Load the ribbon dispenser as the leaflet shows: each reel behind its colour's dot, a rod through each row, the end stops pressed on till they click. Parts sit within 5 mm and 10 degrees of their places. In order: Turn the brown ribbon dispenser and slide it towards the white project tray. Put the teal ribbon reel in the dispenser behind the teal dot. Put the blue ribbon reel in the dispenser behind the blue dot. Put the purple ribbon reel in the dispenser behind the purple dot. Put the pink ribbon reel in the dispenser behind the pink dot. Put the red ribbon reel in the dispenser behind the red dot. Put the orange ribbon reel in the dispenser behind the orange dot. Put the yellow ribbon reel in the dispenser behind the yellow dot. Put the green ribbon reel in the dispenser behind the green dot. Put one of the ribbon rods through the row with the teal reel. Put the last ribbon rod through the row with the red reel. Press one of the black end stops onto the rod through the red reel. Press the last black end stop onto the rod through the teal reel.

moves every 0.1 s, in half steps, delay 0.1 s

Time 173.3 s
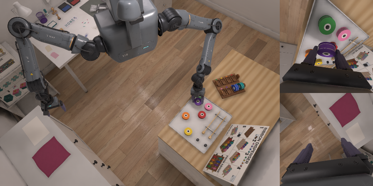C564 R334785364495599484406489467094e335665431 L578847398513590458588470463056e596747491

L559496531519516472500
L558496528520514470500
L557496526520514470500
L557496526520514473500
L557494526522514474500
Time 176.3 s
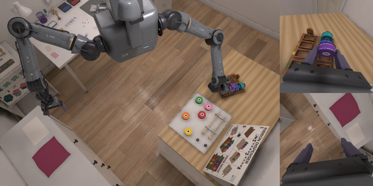C564 R334785364495599484406489467094e335665430 L646851427580556523528500404056e596751470

L500544500500500500516
L500526500
L500512500
hold
hold
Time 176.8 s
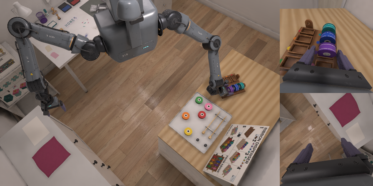C564 R334785364495599484406489467094e335665430 L646860427580556524529500404072e592757464

hold
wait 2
L498498499
L497492498
L491476499494500501500
L485460497491498503500
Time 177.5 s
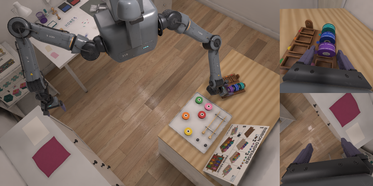C564 R334785364495599484406489467094e335665430 L645858427579556523528499404072e592757465

L478448493488496504500
L472444489481494507500
L472456489476492511500
L476474489475490512500
L477490487471488515500
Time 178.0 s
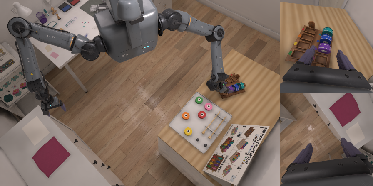C564 R334785364495599484406490467094e335665430 L638845424574565517534485407072e597750476

L479500489470486516500
L479504489471484519500
L477504487471484519500
L478504486472484517500
L480506487472482517500
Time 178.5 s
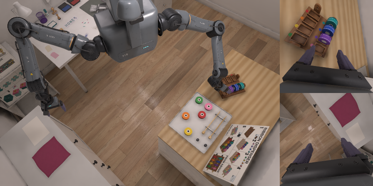C564 R334785364495599484406489467094e335665430 L632845421561579506550467420072e598746483

L479506484471482519500
L478504483472484520500e507482512
L478504483472484520500
L479506481472482520500
L478508483472482520500
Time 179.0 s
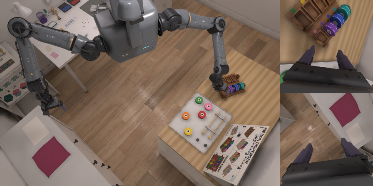C564 R334785364495599484406489467094e335665431 L626847416545589492569459441072e599742487

L479504481474482519500
L479504481474482519500
L480504480472484520500
L479504481474484521500
L479502481474482521500
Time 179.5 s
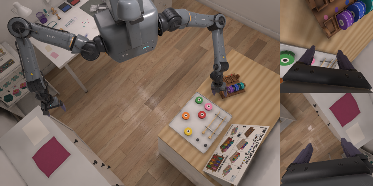C564 R334785364495599484406489467094e335665431 L620848411531592475585461465072e599740491

L477500480473482523500
L476500482476484522500
L477500480476484522500
L477500480475482524500
L474502481476484525500
